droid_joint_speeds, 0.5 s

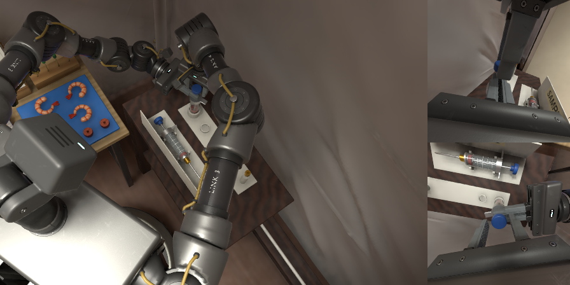R joints 96 -12 -108 55 -77 15 155, 581 31 185, 0 0 -100, -5 100 0, 45. L joints 67 27 -113 69 22 44 -107, 581 31 145, 1 -99 -10, -100 -1 0, 5. Torso joints 742. Base. Camera 70 -240 1248, 35 12 -93, 55 -83 10

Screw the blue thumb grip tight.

[0.06, 0.00, -0.10, 0.06, 0.09, 0.09, -0.14, 0.63, 0.01, 0.01, 0.00, 0.02, 0.00, -0.01, 0.00, 1.00, -0.005, 0.000, 0.000, 0.000]
